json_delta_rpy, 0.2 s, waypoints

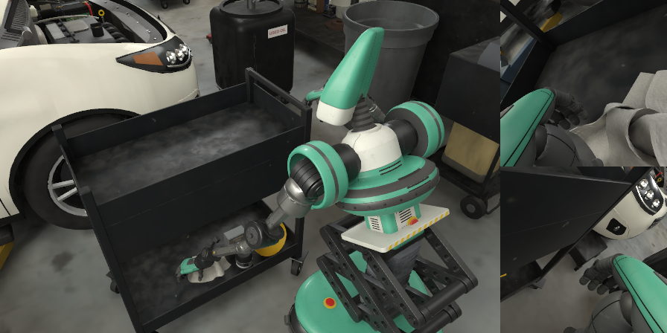R 540 -108 769, -1 0 -100, 91 42 -1, 60, tips 15 9 124, 21 84 126, 4 85 125, -12 85 122, -27 87 110. L 528 515 193, 0 6 -100, -75 -66 -4, 56, tips 15 -11 125, 21 -82 126, 4 -82 125, -13 -83 121, -28 -85 109. Camera -521 812 1630, 67 -39 -63, -53 -85 -3

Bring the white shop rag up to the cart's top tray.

{"right": {"position": {"x": 0.0, "y": -0.8, "z": -0.4}, "rotation": {"roll": 0.3, "pitch": -0.4, "yaw": 0.0}, "thumb": {"thumb_x": 0.4, "thumb_y": 0.4, "thumb_z": 0.0}, "index": {"index_x": 0.0, "index_y": 0.6, "index_z": -0.1}, "middle": {"middle_x": 0.0, "middle_y": -0.2, "middle_z": 0.0}, "ring": {"ring_x": 0.0, "ring_y": -0.2, "ring_z": 0.0}}, "left": {"position": {"x": -0.2, "y": -1.1, "z": -1.0}, "rotation": {"roll": 0.5, "pitch": -0.1, "yaw": -0.3}, "grip": 0.53, "thumb": {"thumb_x": 0.0, "thumb_y": -4.0, "thumb_z": 0.0}, "index": {"index_x": 0.0, "index_y": 5.0, "index_z": 0.0}, "middle": {"middle_x": 0.0, "middle_y": 5.0, "middle_z": 0.0}, "ring": {"ring_x": 0.0, "ring_y": 5.0, "ring_z": 0.0}, "little": {"little_x": 0.0, "little_y": 5.0, "little_z": 0.0}}}
